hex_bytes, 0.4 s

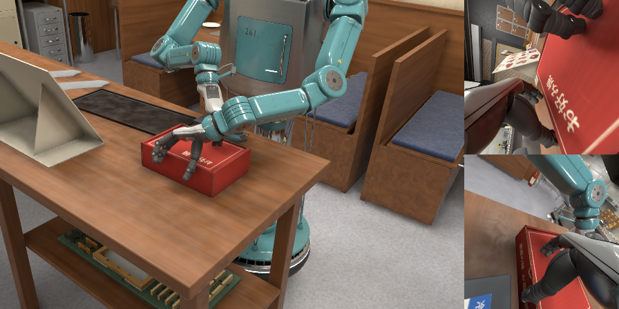R -17 541 1097, -1 100 4, 23 5 -97, 84, tips 15 -3 124, 21 96 125, 5 96 125. L -116 564 933, -40 84 -36, 81 15 -57, 80, tips 15 1 125, 21 -94 125, 4 -94 125. Base. Camera 630, 3 48 87, 100 -6 0

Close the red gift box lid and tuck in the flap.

7AB6D15FD7857C88CE4BE7FD8898047FF7728007F576E7FD7A28257018008008005377FA78A8077FF88C80080087A800800800800
